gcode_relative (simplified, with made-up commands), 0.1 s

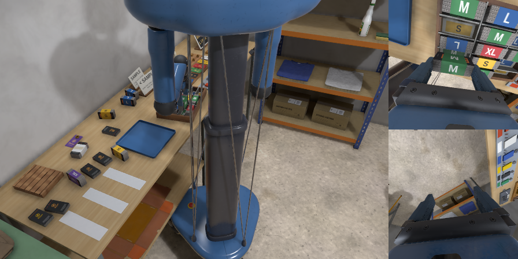R 396 -331 251, 30 -11 -95, 78 60 18, 94. L 323 134 118, 0 0 -100, 91 -41 0, 89. Base. Camera -1069 241 1040, 77 -9 -63, -14 -99 -3

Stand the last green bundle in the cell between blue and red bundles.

T2 G91 G1 X0.0 Y0.0 Z0.0 A0.0 B0.0 C0.0 S81.0
